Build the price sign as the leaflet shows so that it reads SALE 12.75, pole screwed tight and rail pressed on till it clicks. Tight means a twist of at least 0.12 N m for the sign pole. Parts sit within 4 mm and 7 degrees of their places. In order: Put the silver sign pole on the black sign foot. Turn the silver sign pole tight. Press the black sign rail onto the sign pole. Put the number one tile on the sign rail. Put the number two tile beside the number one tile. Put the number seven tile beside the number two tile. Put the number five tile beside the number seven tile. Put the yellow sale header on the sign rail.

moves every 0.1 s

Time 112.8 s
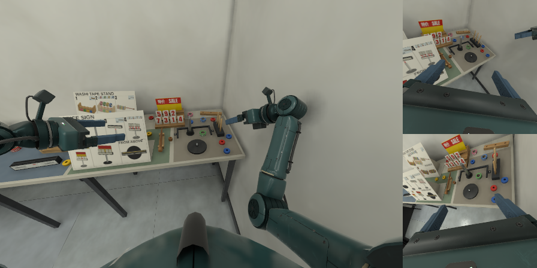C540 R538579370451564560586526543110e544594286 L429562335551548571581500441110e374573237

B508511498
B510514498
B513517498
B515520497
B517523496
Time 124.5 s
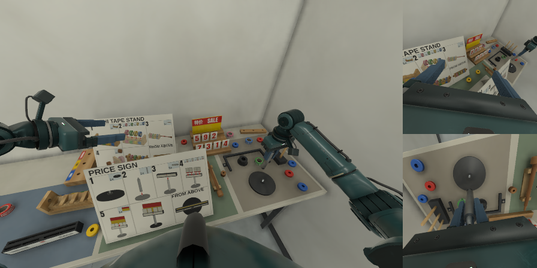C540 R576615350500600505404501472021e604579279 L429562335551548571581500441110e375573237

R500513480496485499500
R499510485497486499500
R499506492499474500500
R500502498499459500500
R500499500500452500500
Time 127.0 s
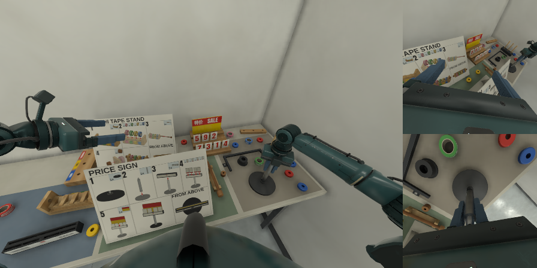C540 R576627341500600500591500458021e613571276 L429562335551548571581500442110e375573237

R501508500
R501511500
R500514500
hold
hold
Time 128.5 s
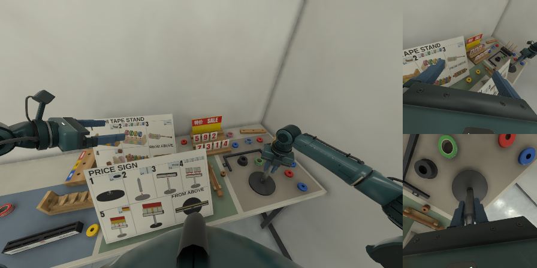C540 R577628341500600500591500458021e613571276 L429562335551548571581500442110e375573236

R500506500
R500504499
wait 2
R500506499
R500508499500503500500
R500509499500521500500
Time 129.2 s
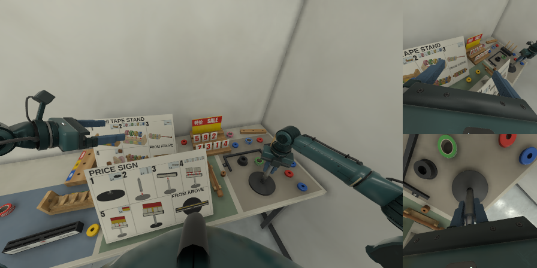C540 R577629342500600501591500458021e613571276 L430562335551548571581500442110e375574237

R500509500499540500500
R500509500500550500500
R500509499500552500500
R500509500500552500500
R500509500500553500500
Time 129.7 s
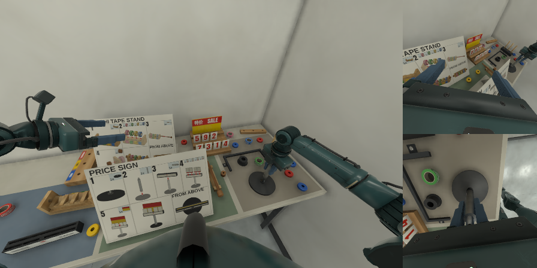C540 R577629342500600500536500407021e611575275 L430562335551548571581500442110e375574237

R500509500500553500500
R500509500500552500500
R500509500500552500500
R500509500500552500500
R500509500500553500500
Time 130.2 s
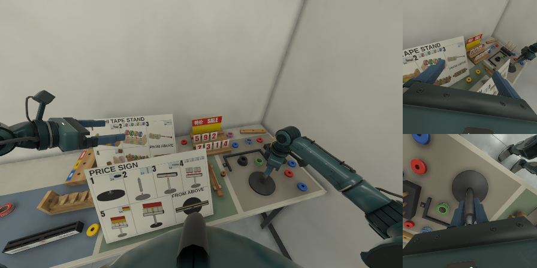C540 R577629342500600500444500417021e608580274 L430562335551548571581500442110e375574237

R500509500500553500500
R500509500500553500500
R500509500500552500500
R500509500500552500500
R501509500500553499500
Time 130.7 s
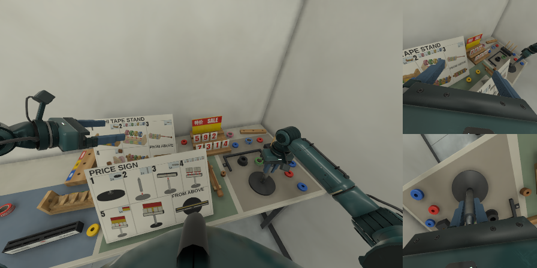C540 R577629342500600500400500508021e603586272 L430562335551548571581500442110e375574237

R501509500500553499500
R501509500500553499500
R501509500500552499500
R501509500500552499500
R501509500500553499500
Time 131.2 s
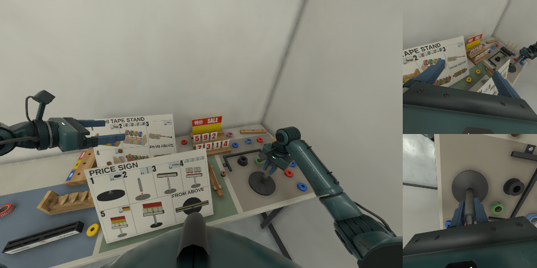C540 R577629342500600500450500586021e595593271 L430562335551548571581500442110e375574237

R501510500500553499500
R501510500499552499500
R501510499499552499500
R501510499499553499500
R501510499499549500500
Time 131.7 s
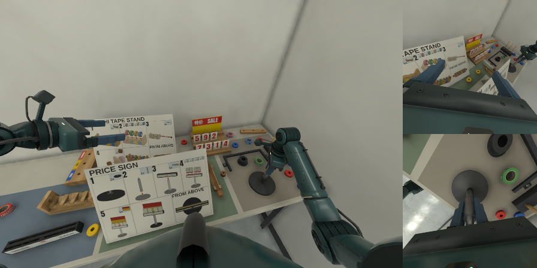C540 R577629342500600500542500591021e583600271 L430562335551548571581500442110e375574237

R501510499499531500500
R501510499499512500500
hold
hold
R501506499
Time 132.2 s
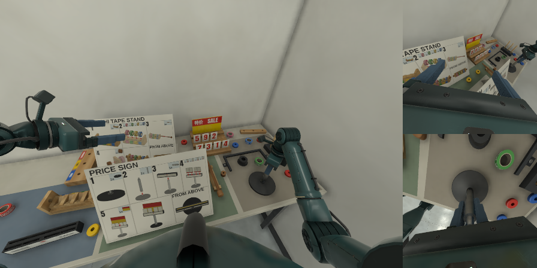C540 R577629342500600501565500576021e579601272 L430562335551548571581500442110e375574237

R501503498499500500511
R501502498
hold
hold
R500500501500497500500
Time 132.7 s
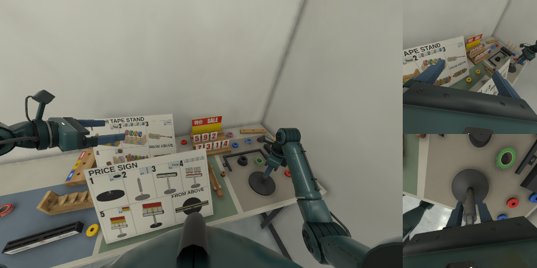C540 R577629341500600500565500576032e578601271 L429562335551548571581500442110e375573237

R500500501500479500500e514495499
R500500500500459500500
R500499500500450500500
R500499500500448501500
R500500500500448501500
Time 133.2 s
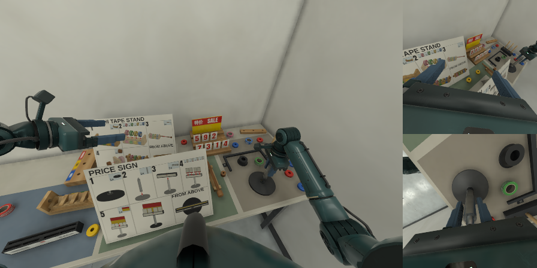C540 R577629341500600500492500600032e588597271 L429562335551548571581500441110e375573236

R500500500500448500500
R500500500500448500500
R500500500500448501500
R500500501500448501500
R500500500500448500500
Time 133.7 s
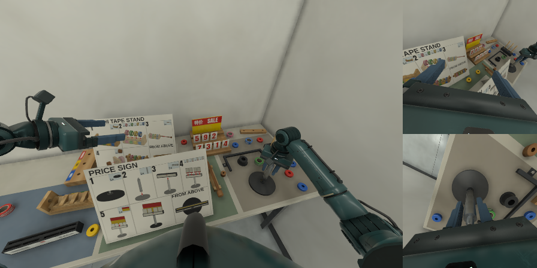C540 R577629341500600500418500558032e598591271 L429562335551548571581500441110e375573236

R500500500500448500500
R500499500500448501500
R500499500500448500500
R500499501500448500500
R500500501500448500500
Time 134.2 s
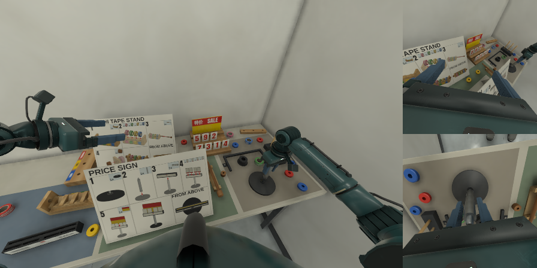C540 R577629341500600500410501456032e605584272 L429562335551548571581500442110e375573236

R500500500500448500500
R500500500500448500500
R500499500500448500500
R500500500499448500500
R500500500500448500500
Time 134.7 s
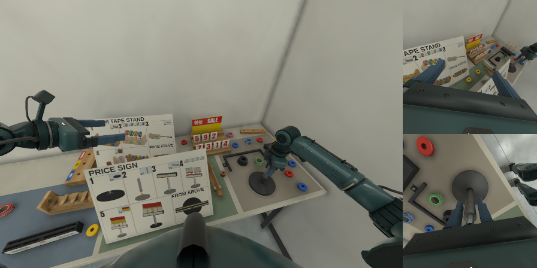C540 R577629341500600500485500401032e610578274 L429562335551548571581500442110e375573236

R500500500500448501500
R500499500500448500500
R500500500500448500500
R500500500500448500500
R500500500500448500500
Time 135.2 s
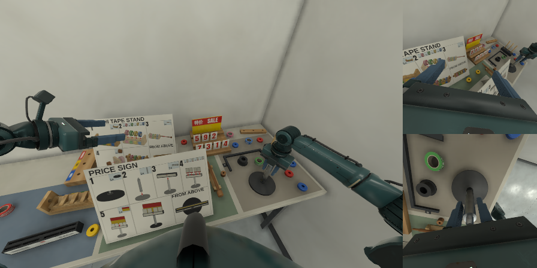C540 R577629341500600500566500425032e612573275 L429562335551548571581500442110e375573236

R500499500500452500500
R500500500500469500500
hold
hold
R500500500500500500468
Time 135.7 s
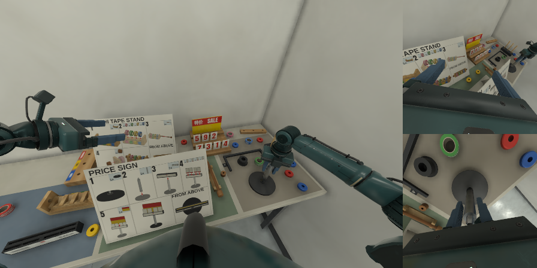C540 R577629341500600500593500463032e613571275 L429562335551548571581500442110e375573236

hold
hold
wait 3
R500501500
R500504500
R500508500500504500500
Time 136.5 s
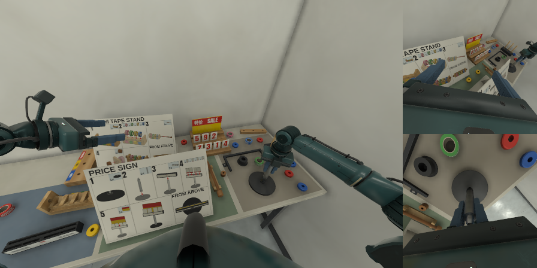C540 R577629342500600500593500463021e613571276 L430562335551548571581500442110e375574237

R500509500500522500500
R500509500500541500500
R500509500500550500500
R500509500500553500500
R500509500500553500500
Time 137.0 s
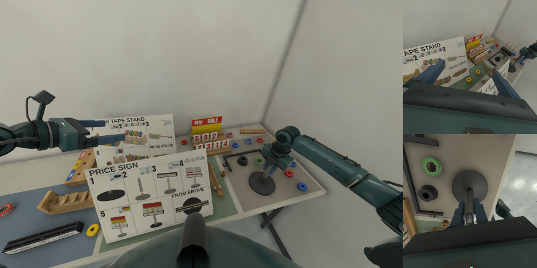C540 R577629342500600500556500417021e612574275 L430563335551548571581500442110e375574237

R500509500500553500500
R500509500500553500500
R500509500500553500500
R500509500500553500500
R500509500500553500500
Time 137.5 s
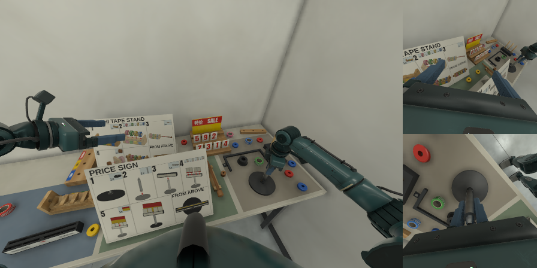C540 R577629342500600500455500411021e609579274 L430562335551548571581500442110e375574237

R500509500500553500500
R500510500500553500500
R500510500500553500500
R501510500500553500500
R501510500500553500500
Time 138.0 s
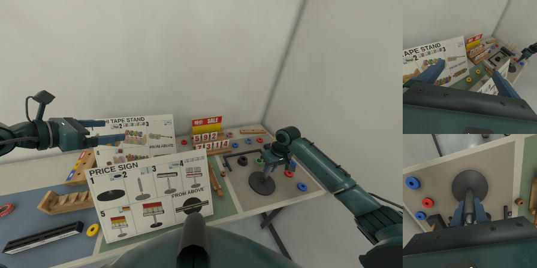C540 R577629342500600500401500487021e604585273 L430562335551548571581500442110e375574237

R501510500500553500500
R501510500500553500500
R501510500500553499500
R501510500500553499500
R501510500500553500500
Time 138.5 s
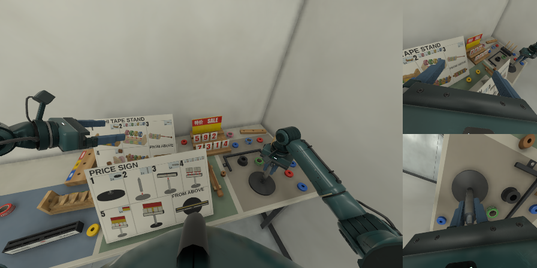C540 R577629342500600500426500567021e597592272 L430562335551548571581500442110e375574237

R501510500500554500500
R501510499500554499500
R501510499500553500500
R501510499499553500500e480512497
R501510499499553500500
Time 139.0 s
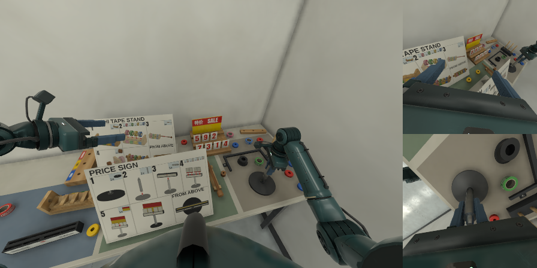C540 R577629342500600500524500597021e586598271 L430562335551548571581500442110e375574237

R501510499499549500500
R501510499499531500500
R500510499499512500500
R501510499499503500500
hold
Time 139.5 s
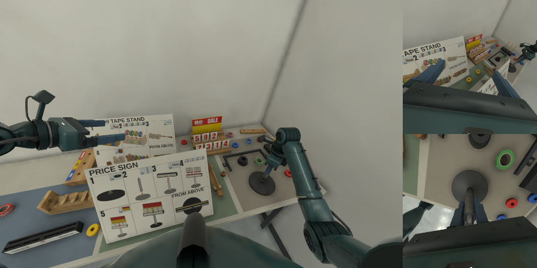C540 R577629342500600501565500576021e580601272 L430562335551548571581500442110e375573237

hold
R501506499
R500503499499500500511
R500502499
hold
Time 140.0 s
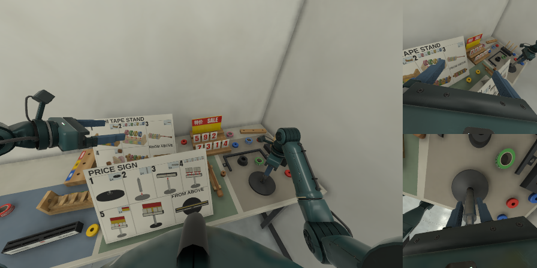C540 R577629341500600500565500576032e579601271 L429562335551548571581500442110e374573236

hold
R500500500500497500500
R500500500500479500500
R501500500500459500500
R501499500500450500500
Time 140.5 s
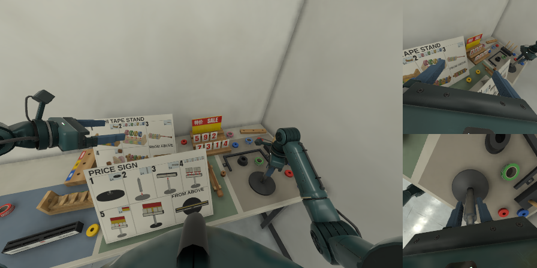C540 R577629341500600500531500595032e583600271 L429562335551548571581500441110e375573237

R500500501500448501500e526488499
R500500500500448501500
R501500500500448500500
R500500500500448500500
R500500500500448501500
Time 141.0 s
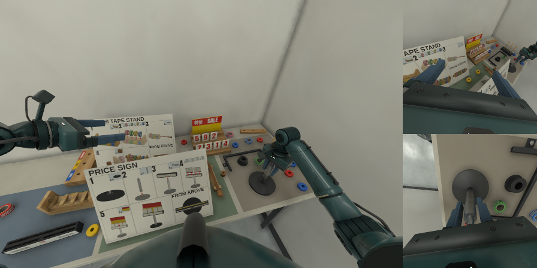C540 R577629341501600500439501579032e595593271 L429562335551548571581500442110e375573237

R500500500500448501500
R500500500500448500500
R500499501500448500500
R500499501500448501500
R500500500500448501500
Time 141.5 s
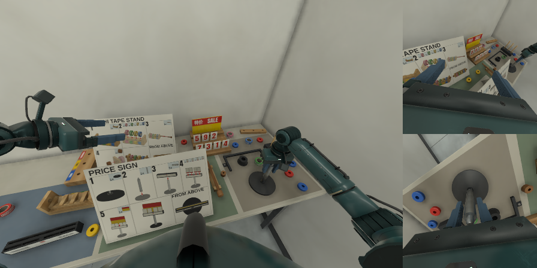C540 R577629341500600500400500494032e603586272 L429562335551548571581500442110e375573237

R500500500500448500500
R500500500500448500500
R500500500500448500500
R500500500500448500500
R500499500500448500500
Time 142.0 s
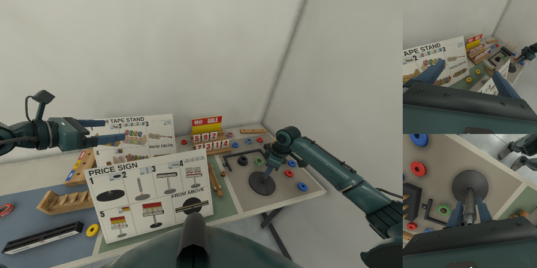C540 R577629341500600500448500414032e608580273 L429562335551548571581500442110e375573237

R500500500500448500500
R500500501500448500500
R500500500500448500500
R500500500500448500500
R500500500500448500500
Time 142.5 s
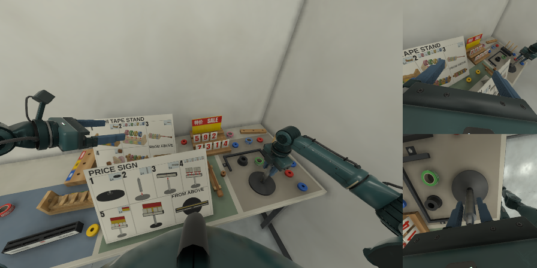C540 R577629341500600500533500405032e612575274 L429562335551548571581500442110e375573237

R500500500500448500500
R500500500500448500500
R500499500500451500500
R500499500500469500500
R500500500
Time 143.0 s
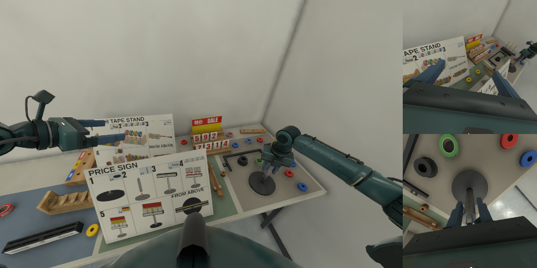C540 R577629341500600500593500463032e613571275 L429562335551548571581500442110e375573237

hold
R500501500500500500468
hold
R500500500
hold
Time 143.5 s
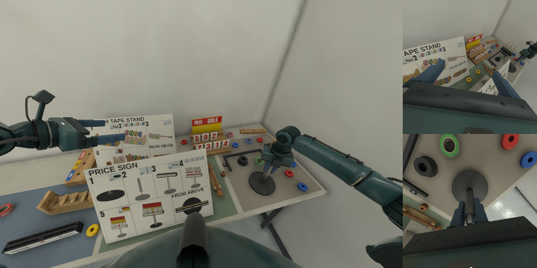C540 R577629341500600500593500463021e613571275 L429562335551548571581500442110e375573237

hold
R500504500
R500508500500504500500
R500509500500522500500
R500509500500541500500
R500509499500550500500
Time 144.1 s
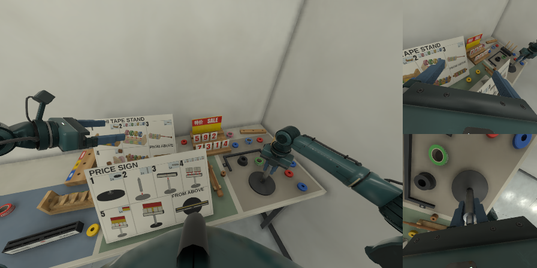C540 R577629342500600500571500430021e613572276 L430562335551548571581500442110e375574237

R500509499500553500500
R500509500500553500500
R500509500500553500500
R500509500500553500500
R500509500500553500500
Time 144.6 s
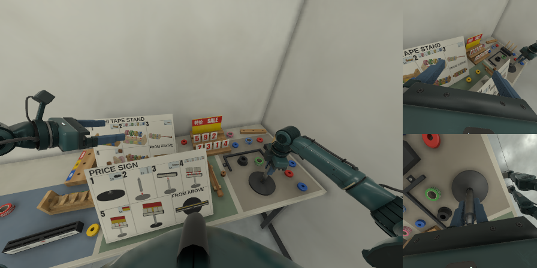C540 R577629342500600500482500402021e610577275 L430562335551548571581500442110e375574237

R500509500500553500500
R500509500500553500500
R500509500500553500500
R500509500500553500500
R500509500500553500500
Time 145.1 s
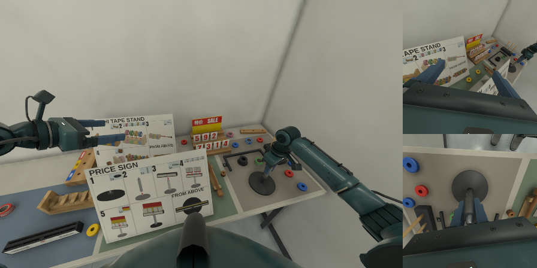C540 R577629342500600500409500459021e607582273 L430562335551548571581500442110e375573237

R500509500500553500500
R500510500500553500500
R500510500500553500500
R501510500500553500500
R501510500500553500500
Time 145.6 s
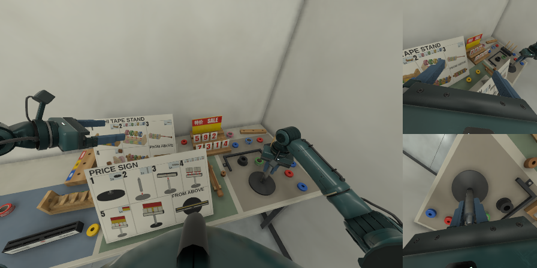C540 R577629342500600500415500552021e600589272 L430562335551548571581500442110e375573237

R501510500500553499500
R501510500500553499500
R501510500500553500500
R501510500500553500500
R501510499500553499500
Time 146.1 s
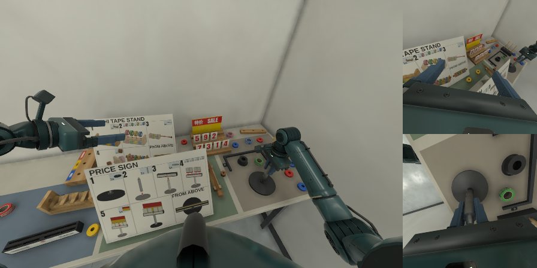C540 R577629342500600500494500600021e591596271 L430562335551548571581500442110e375573237

R501510499499553500500
R501510499499554500500
R501510499499550500500e479510497
R501510499499532500500
hold
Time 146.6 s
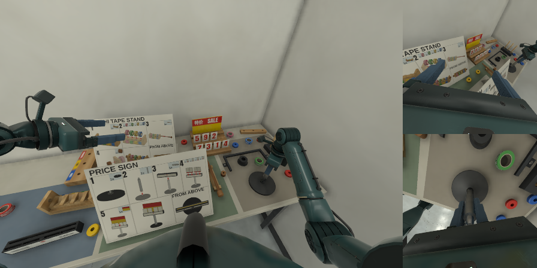C540 R577629342500600501564500577021e580601271 L430562335551548571581500442110e375573237

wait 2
R501507499
R501504499499501500511
R501503499
R500502499
hold
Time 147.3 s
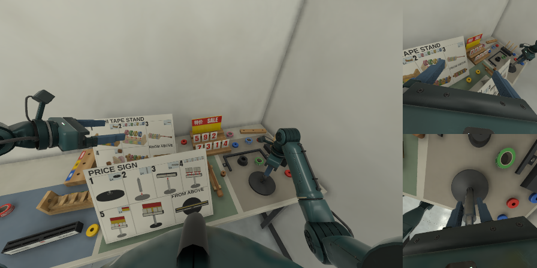C540 R577630341500600500566500575032e580601271 L429562335551548571581500442110e374573236

R500499500500496500500
R500500500500478500500
R500500501500459500500
R500500501500450500500
R501500500500448501500
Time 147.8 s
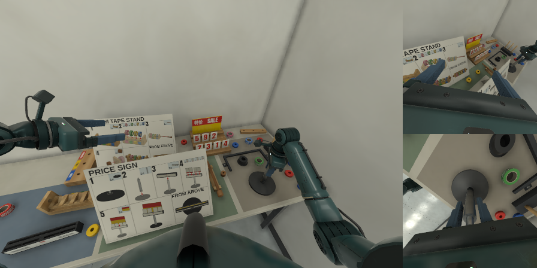C540 R577630341500600500530500595032e586598271 L429562335551548571581500441110e374573237

R500500500500448501500e525487499
R500499500500448500500
R500499500500448500500
R500500500500448501500
R500500500500449501500
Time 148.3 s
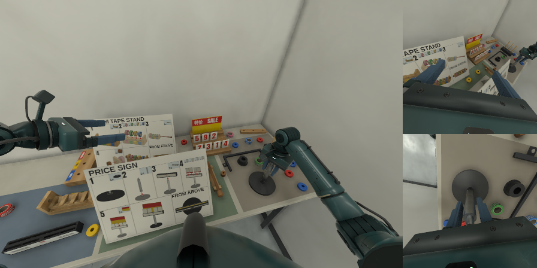C540 R577629341501600500431500572032e597591271 L429562335551548571581500442110e375573237

R500500500500448500500
R500499500500448500500
R500499500500448500500
R500500501500448501500
R500500501499448501500
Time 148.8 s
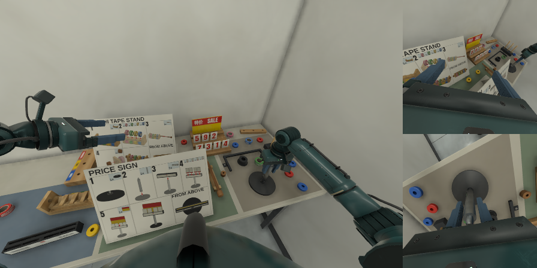C540 R577629341500600501401500484032e605585272 L429562335551548571581500442110e375573237

R500500500500448500500
R500500500500448500500
R500500500500448500500
R500499500500448500500
R500499500500448500500
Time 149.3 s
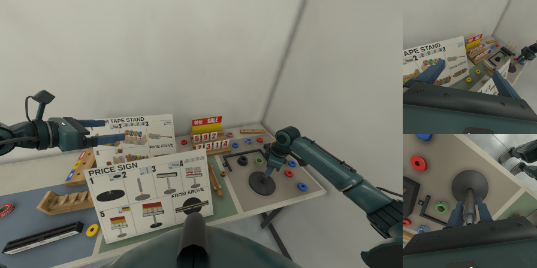C540 R577629341500600500457500410032e609578273 L429562335551548571581500442110e375573236

R500500500500448500500
R500500500500448500500
R500500500500448500500
R500499500500448500500
R500500500500448500500
